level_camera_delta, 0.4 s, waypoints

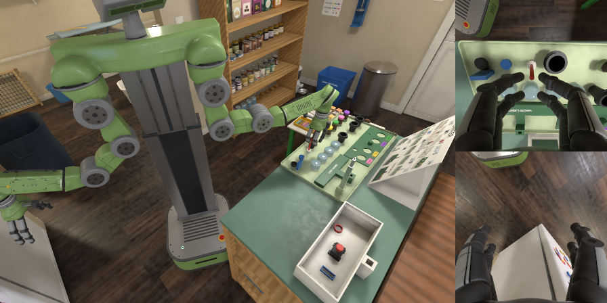R -823 746 431, 0 100 0, 12 0 -99, 126, tips 18 -74 147, 18 74 147, -18 74 147, -18 -74 147. L 387 750 835, 0 100 0, 74 0 67, 22, tips 19 19 147, 18 -19 146, -18 -18 147, -18 19 146. Base. Camera 853, -5 69 72, 100 8 0

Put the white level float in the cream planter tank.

R500500500m500500500r500500500 L500506500500500500499t500499500i500500500m500500500r500500500
